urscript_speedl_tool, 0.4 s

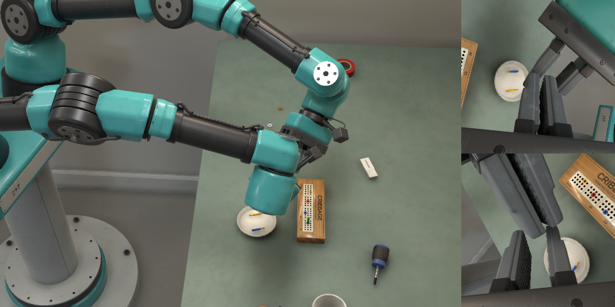R 84 1149 956, 14 67 73, 74 42 -52, 20. L 113 1125 973, -44 57 -69, -81 -58 4, 4. Camera 1297, -1 74 67, 100 1 0

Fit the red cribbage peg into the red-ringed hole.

speedl(in_tool([-0.018, -0.007, -0.099, -0.21, -0.31, -0.01]), a=5) # right
rq_move(146) # right
speedl(in_tool([-0.044, -0.073, -0.021, 0.48, -0.08, 0.08]), a=5) # left
rq_move(255) # left
